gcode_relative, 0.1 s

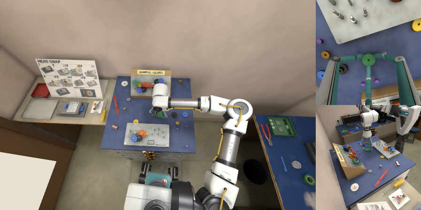R 513 45 15, 0 0 -100, 67 74 0, 38, tips 0 -24 199, 22 13 199, -23 14 199. Base. Camera 113 4 906, 47 6 -88, 13 -99 0

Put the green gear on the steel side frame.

G91 G1 X-10.4 Y11.5 Z9.6 A0.0 B0.0 C3.2 S22.8
